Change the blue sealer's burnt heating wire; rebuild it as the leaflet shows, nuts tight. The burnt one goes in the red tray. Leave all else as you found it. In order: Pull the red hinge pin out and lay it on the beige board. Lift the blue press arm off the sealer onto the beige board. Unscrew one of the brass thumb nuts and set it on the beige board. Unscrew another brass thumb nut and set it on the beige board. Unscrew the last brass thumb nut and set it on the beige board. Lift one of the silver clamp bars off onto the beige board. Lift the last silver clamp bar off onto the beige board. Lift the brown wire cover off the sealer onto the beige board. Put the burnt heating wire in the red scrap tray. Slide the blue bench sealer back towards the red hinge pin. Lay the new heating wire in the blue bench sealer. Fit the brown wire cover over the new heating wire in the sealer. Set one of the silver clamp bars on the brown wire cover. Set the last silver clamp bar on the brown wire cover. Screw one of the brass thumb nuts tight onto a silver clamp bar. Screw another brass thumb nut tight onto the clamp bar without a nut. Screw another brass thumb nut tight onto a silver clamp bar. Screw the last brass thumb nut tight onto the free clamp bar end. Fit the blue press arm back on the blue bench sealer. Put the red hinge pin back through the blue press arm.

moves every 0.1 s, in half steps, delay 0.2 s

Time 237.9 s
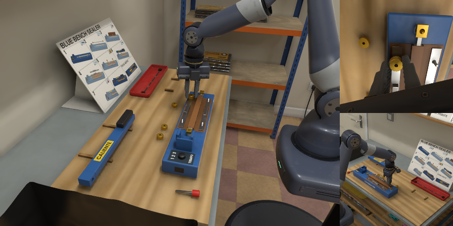C533 R521617463500600500599500485021e584510434

R504500500500618500500
R504500500500618500500
R504500500500618500500
R504500500500618500500
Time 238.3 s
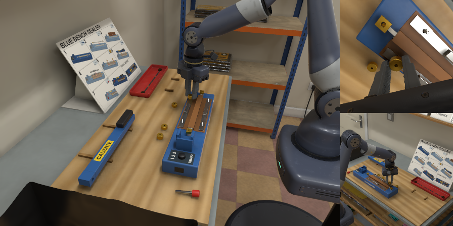C533 R521617463500600500551500414021e584510434

R504500500500618500500
R504500500500618500500
R504500500500618500500
R504500500500620500500
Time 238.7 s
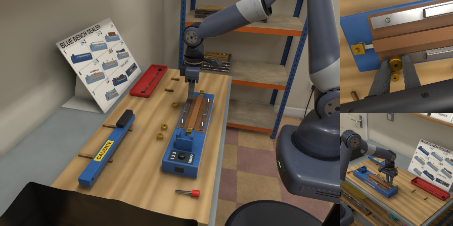C533 R521617464500600500454500411021e584510434

R504502498500616500500
R504500498500616500500
R504500498498618500500
R504500498498620500500
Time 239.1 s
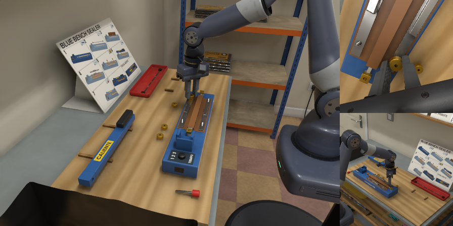C533 R521617464500600501405500469021e584510434

R504500498500616500500
R502500498500616500500
R502500498498618500500
R502500498498620500500
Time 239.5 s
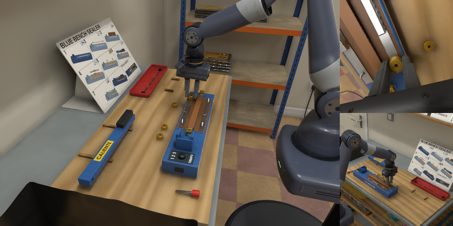C533 R521617464500600500416500554021e584510434

R502500498500618500500
R502500498500616498500
R502500500500608500500
R502500500500568500500
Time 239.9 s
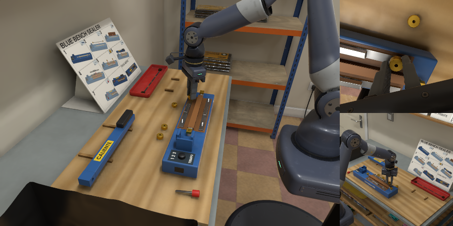C533 R521617464500600500491500600021e584510434

hold
hold
hold
R502500500500500500510
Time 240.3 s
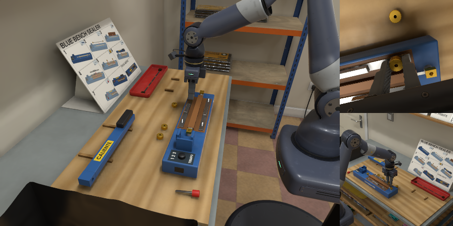C533 R521617463500600500521500598021e584510434

hold
hold
R500500500
R500496500500474500500
R502490500500426500500
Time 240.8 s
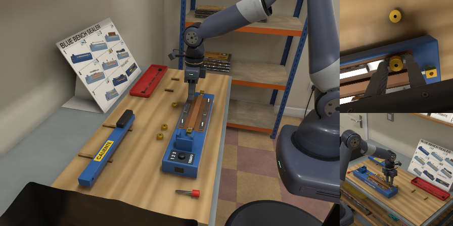C533 R521617463500600500521500598031e584510434

R502490500500394500500
R502494500498384500500
R502498500498382500500
R502498500500382500500
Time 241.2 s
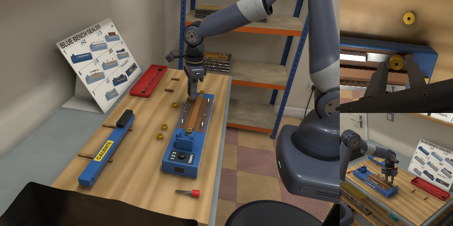C533 R521616463500600500453500588031e584510433

R500498500500382500500
R500498500500380500500
R502500502500384502500
R502500500498384500500
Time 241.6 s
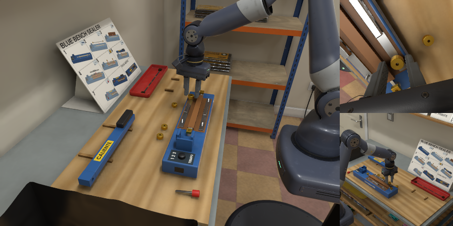C533 R521616463501600500402500518031e584510433

R502498500500380500500
R500500500500382500500
R502500500500382500500
R502500500500380500500
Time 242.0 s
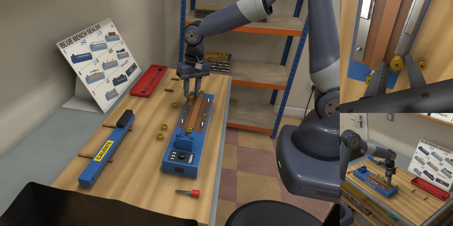C533 R521616463500600500417500444031e584510433

R502498500500384500500
R502498500500382500500
R502498500500382500500
R502498502500382500500
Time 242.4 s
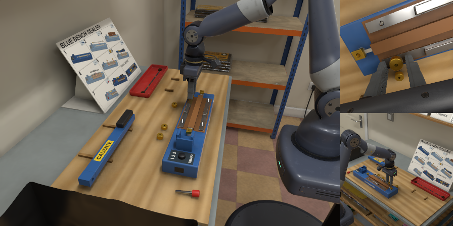C533 R521616463500600500493500400031e584510433

R500500502500382500500
R500500500500382500500
R502500500500382500500
R502498500500382500500
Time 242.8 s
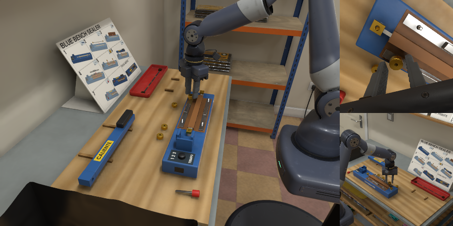C533 R521616464500600500573500432031e584510433

R502498500500382500500
R502498500500382500500
R502502500500382500500
R500506500500382500500
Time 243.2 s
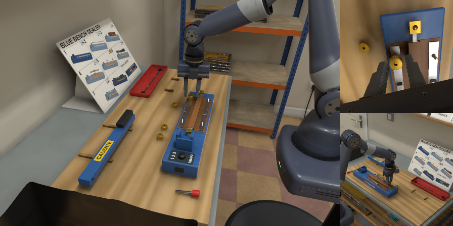C533 R521616463500600500599500515031e584510433

R500508500500410500480
R502504500498458500500
R502500500498490500500
hold
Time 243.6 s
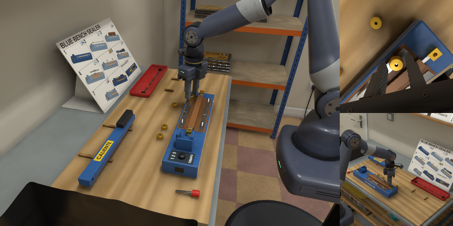C533 R521617463500600500562500578022e583510434

hold
hold
R502500500500526500500
R502500500500574500500
R502500500502606500500
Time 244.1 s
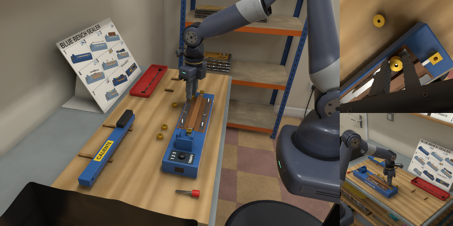C533 R521617463500600500564500577021e583510434

R502500500502618500500
R502500500500618500500
R502500500500618500500
R502500500500618500500
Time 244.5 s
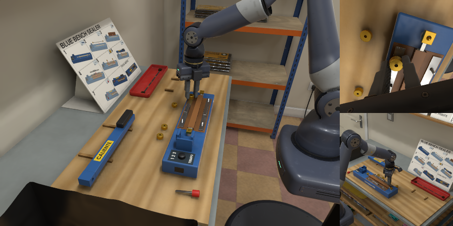C533 R521617463500600500600500508021e584510434

R504500500500618500500
R504500500500618500500
R504500500500618500500
R504500500500618498500
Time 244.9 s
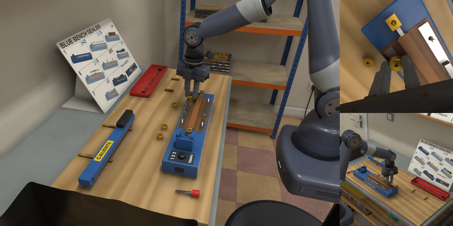C533 R521617463500600500569500428021e584510434

R504500500500618498500
R504500500500618500500
R504500500500618500500
R504500500500618500500
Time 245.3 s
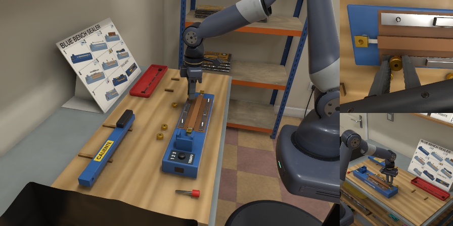C533 R521617464500600500486500401021e584510434

R504500498500618500500
R504500498500618500500
R504500498500618500500
R504500498500616500500
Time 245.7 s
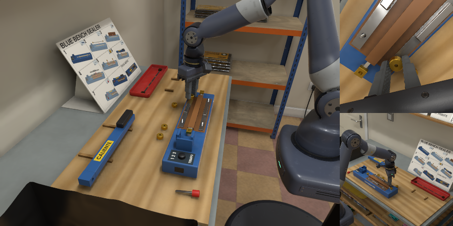C533 R521617464500600500409500459021e584510434

R504500498500616500500
R504500498500620500500
R502500498500618500500
R502500498500616500500
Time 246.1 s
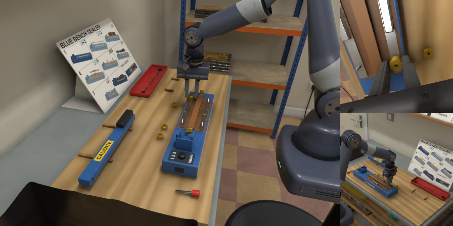C533 R521617464500600500411500546021e584510434

R502500498500618500500
R502500498500620500500
R502500498500618500500
R502500500500590500500
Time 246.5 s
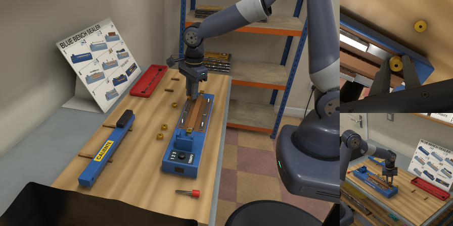C533 R521617464500600500480500598021e583510434

R502498500500542500500
hold
R502498500500502500500
hold
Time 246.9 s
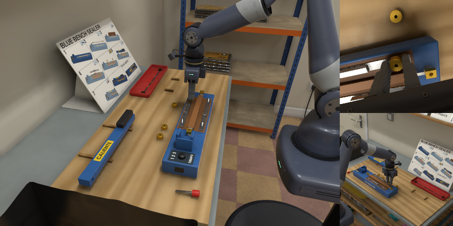C533 R521617463500600500521500598021e584510434

hold
R502498500500500500510
hold
hold
hold
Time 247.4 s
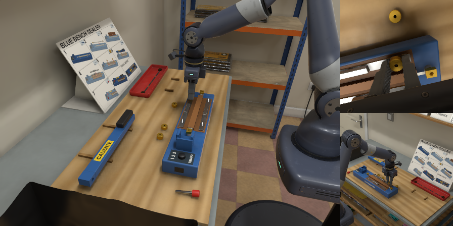C533 R521617463500600500522500598028e584510434

R500498500500472500500
R502492500500424500500
R502492500500392500500
R502494500500384500500
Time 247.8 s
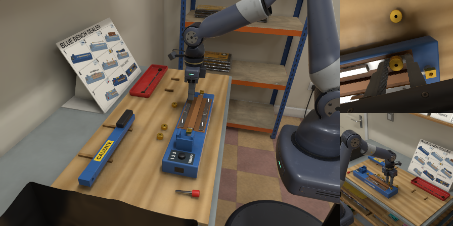C533 R521617463500600500505500600031e584510434

R500498500498384500500
R502498500498382500500
R502500500500382502500
R502500500500382502500
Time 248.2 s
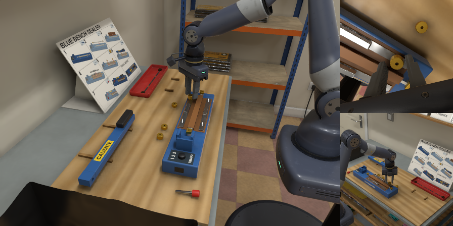C533 R521616463501600500427501568031e584510433

R502498500500382500500
R500498502500382500500
R500498500500382500500
R502500500500384500500
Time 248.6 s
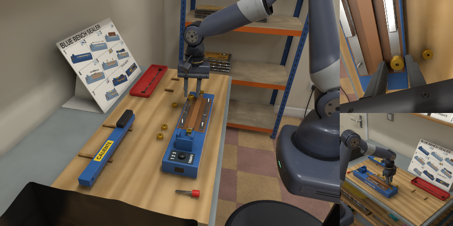C533 R521616463500600500401500484031e584510433

R502500500500382500500
R502500500500384500500
R502498500500382500500
R502498500500382500500
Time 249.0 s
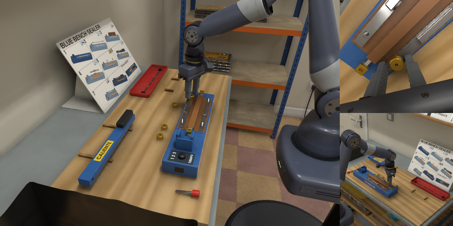C533 R521616463500600500460500408031e584510433

R502498500500382500500
R500500500500382500500
R500500500500384500500
R502500500500382500500
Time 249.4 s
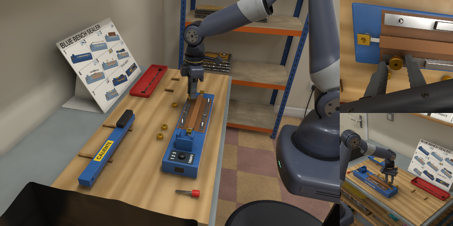C533 R521616463500600500536500407031e584510433

R502498500500382500500
R502498502500382500500
R502498500500382500500
R502500500500382500500
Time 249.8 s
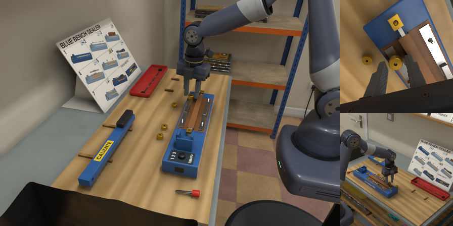C533 R521616463500600500596500471031e584510433

R502502500500382500500
R500506500500382500500
R500508500498408500480
R502504500498456500500
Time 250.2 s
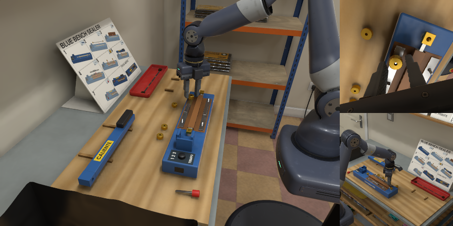C533 R521616463500600500583500556031e584510433

hold
hold
hold
hold
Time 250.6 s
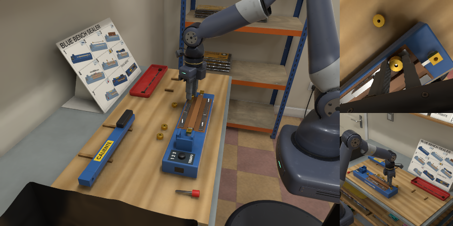C533 R521617463501600500562500579022e583511434

R502498500500526502500
R502498500500574502500
R502498500500608500500
R502498500500616500500
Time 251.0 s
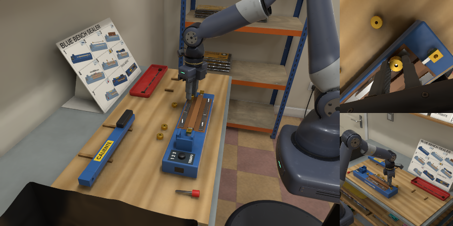C533 R521617463500600500580500560021e583510434

R502498500500616500500
R502498500500620500500
R502498500500620500500
R504498500500616498500
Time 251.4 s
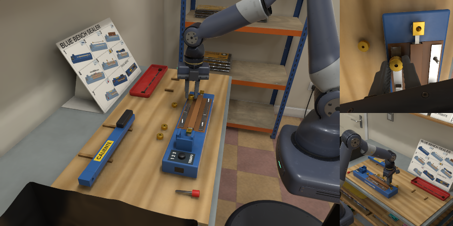C533 R521618463499600500594500465021e584510434

R504498500500618498500
R504498500500618498500
R504498500500618498500
R504498500500618498500
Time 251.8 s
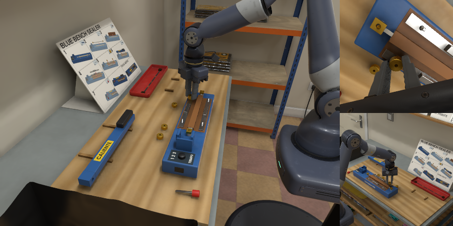C533 R521618463499600500541500409021e584510434

R504498500500618498500
R504498500500618500500
R504498500500618500500
R504498498500620500500
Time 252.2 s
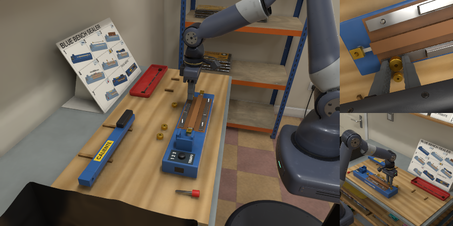C533 R521618464500600500455500411021e583510434

R504498498500618500500
R504498498500616500500
R504498498498618500500
R504498498498618500500
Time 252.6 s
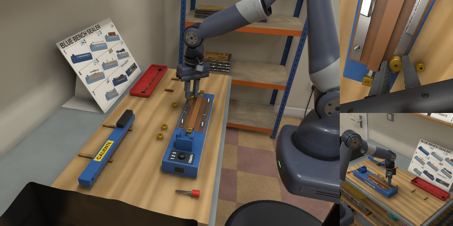C533 R521618464500600501402500480021e583510434

R504498498500618500500
R502498498500616500500
R502498498500616500500
R502498498500616500500
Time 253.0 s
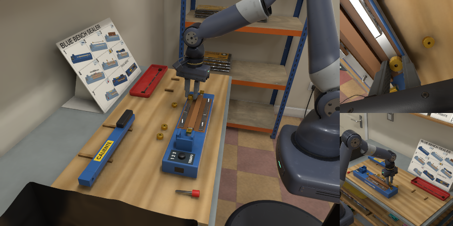C533 R521618464500600500431500572021e583510434

R502498498500618500500
R502498498500618500500
R502498498500592500500
R502498500500544500500
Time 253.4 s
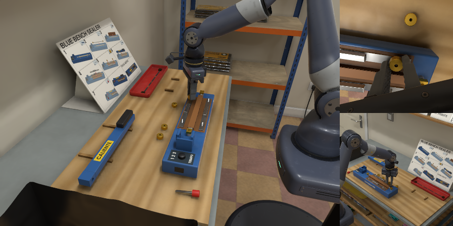C533 R521618463500600500502500600021e583510434

hold
hold
R502498500500500500510
R502498500500500500509
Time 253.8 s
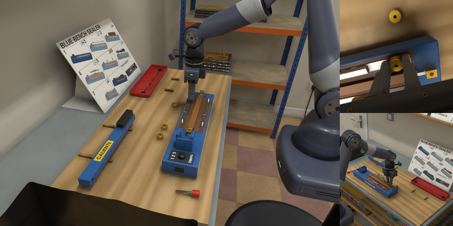C533 R521618463500600500522500598021e583510434

hold
hold
R500498500500492500500
R500494500500456500500
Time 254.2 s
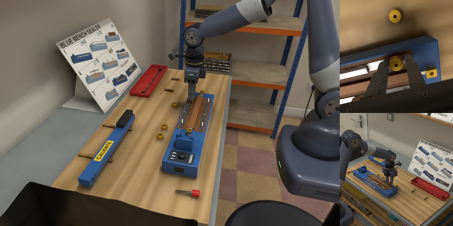C533 R521618463500600500522500598030e584510434

R502492500500420500500
R502492500500402500500
R502496500498398500500
R502498500498398500500
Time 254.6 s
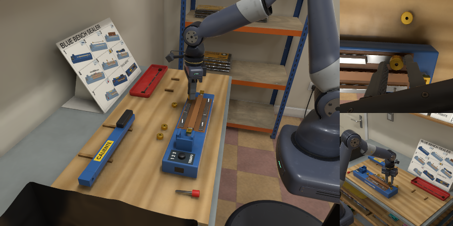C533 R521616463500600500471500596030e584510433

R502500500500398500500
R502500500500398500500
R502498500500400500500
R502498502500400500500
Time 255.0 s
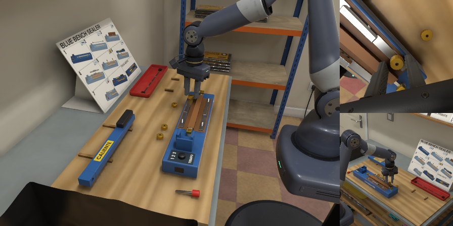C533 R521616463500600500412500548030e584510433

R500498500500400500500
R500500500498398500500
R502500500498398500500
R502504502500398500500
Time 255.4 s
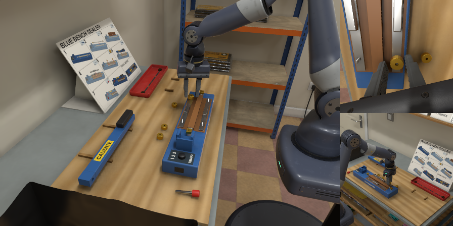C533 R521616463500600500403500474030e584510433

R502508500500406502481
R502506500500442500500
R502500500500480500500
hold
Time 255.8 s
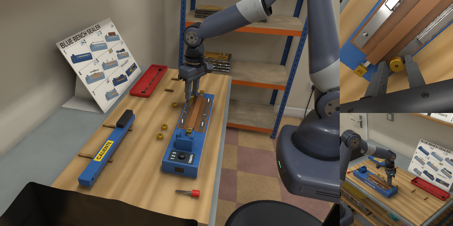C533 R521618463500600500438500422022e583510434

R502500500500508500500
R502500500500544500500
R502500500500582500500
R502500500500598500500
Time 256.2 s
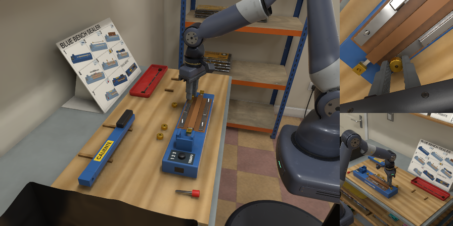C533 R521618463500600500428500430021e583510434

R502498502500600500500
R502498502500600500500
R502498502500600500500
R502498502500602500500
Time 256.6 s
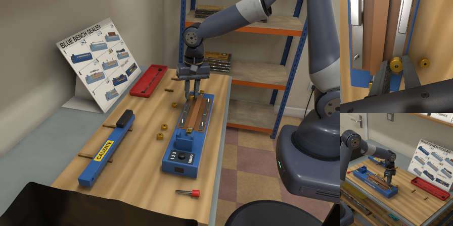C533 R521618463500600500400500498021e583510434

R504498502500602500500
R504498502500602500500
R504498502500602498500
R504498500500602498500
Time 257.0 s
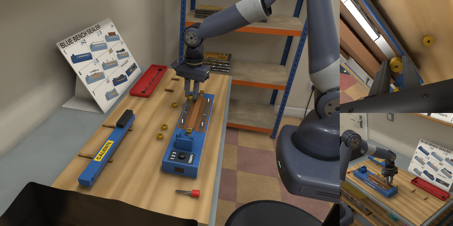C533 R521618463500600500427500568021e583510434

R504498500500602498500
R504498500500604500500
R502498500500594500500
R502498500500560500500
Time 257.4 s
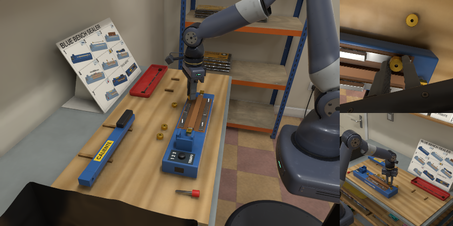C533 R521618464500600500494500600021e583511434

R502498500500524500500
hold
hold
R502498500500502500512
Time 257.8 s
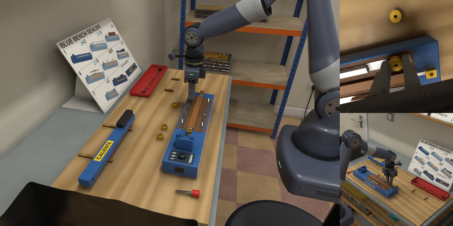C533 R521618463500600500521500598021e583511434

hold
hold
hold
hold
hold
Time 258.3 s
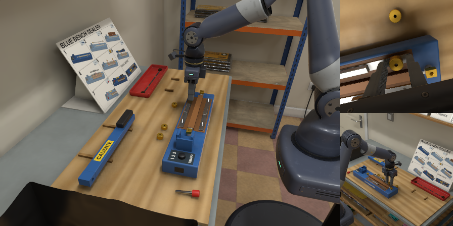C533 R521617463500600500521500598033e583510434

R500484500500498500500
R500468500500488500500
R496466502500452500500
R490476506500414500500
R482486511500398500500
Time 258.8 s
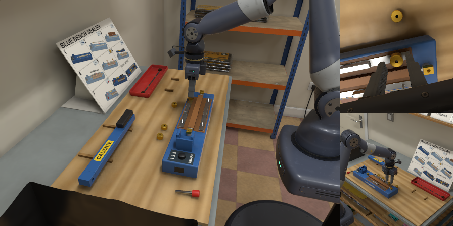C533 R521612464500600500505500600033e585509433

R479494513500394500500
R477498513498394500500
R477502513498394500500
R477504513500394502500
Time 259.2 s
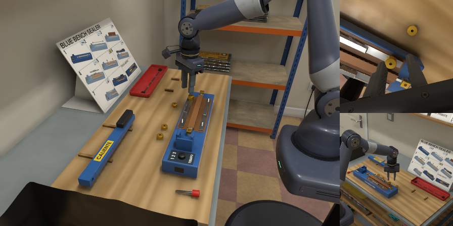C533 R516611466501600500433500574033e582511434

R477506513500396502500
R479508513500396500500
R479510513500394500500
R480514511500394500500
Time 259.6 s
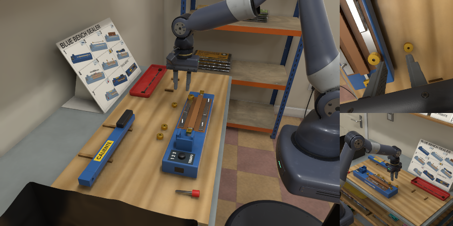C533 R511612469500600500400500503033e578514437

R484518509500394500500
R488520507500394502500
R490524504498398502500
R494526504500430500500
